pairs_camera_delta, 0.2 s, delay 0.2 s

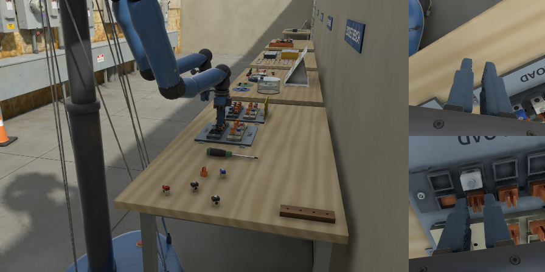R 75 -65 1623, -1 94 34, 26 -33 91, 20. L 2 -200 1902, -1 94 35, 82 -20 54, 14. Base. Camera 564, 0 -94 -34

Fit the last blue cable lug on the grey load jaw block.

R: position x=-1 y=-1 z=-63 rotation rx=+0.1 ry=-3.2 rz=-1.2 grip=+18 | L: position x=+0 y=+0 z=+0 | base forward=+0 left=+0 turn_left=+0.0
